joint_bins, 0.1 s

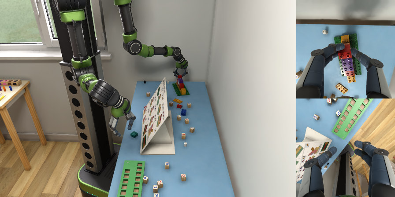R joints 39 -7 116 43 -110 95, 374 -365 1017, 1 0 -100, -50 -87 0, 43, tips 0 -31 145, 12 30 147, -12 30 147. L joints 52 0 78 12 -43 132, 333 584 842, -18 24 -95, 95 29 -11, 19, tips 0 20 145, 12 -11 144, -12 -22 147. Torso joints 802. Base. Camera 841 -1066 1693, -37 77 -53, 91 42 -3

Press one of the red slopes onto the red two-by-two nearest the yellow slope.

128 128 128 128 128 128 90 128 128 128 128 128 128 128 128 128 128 128 126 128 130 128 8 128 128 128 128 128 128 128 128 128 128 128 128 128
